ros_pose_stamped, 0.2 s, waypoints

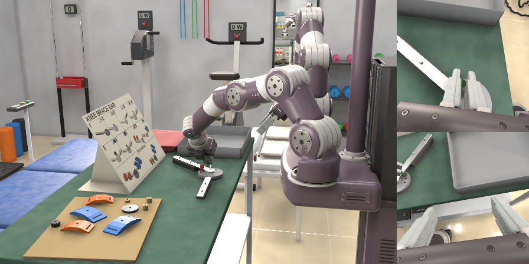R 251 -443 134, 64 -1 -77, 0 -100 0, 94. L 432 -249 54, -9 -68 -72, -99 12 1, 12. Base. Camera 89 1379 614, 22 -94 -26, -98 -22 -2
right_pose: {position: {x: 0.2509, y: -0.4428, z: 0.1343}, orientation: {x: 0.940, y: -0.001, z: 0.341, w: 0.003}}
right_gripper: {position: 0.0940}
left_pose: {position: {x: 0.4316, y: -0.2491, z: 0.0540}, orientation: {x: 0.618, y: -0.693, z: 0.244, w: 0.279}}
left_gripper: {position: 0.0125}
base: {forward: 0.0000, left: 0.0000, turn_left: 0.000}

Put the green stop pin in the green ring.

right_pose: {position: {x: 0.2508, y: -0.4428, z: 0.1343}, orientation: {x: 0.940, y: -0.001, z: 0.341, w: 0.003}}
left_pose: {position: {x: 0.4318, y: -0.2493, z: 0.0510}, orientation: {x: 0.618, y: -0.693, z: 0.245, w: 0.279}}
left_gripper: {position: 0.0074}
base: {forward: -0.0001, left: 0.0000, turn_left: 0.000}
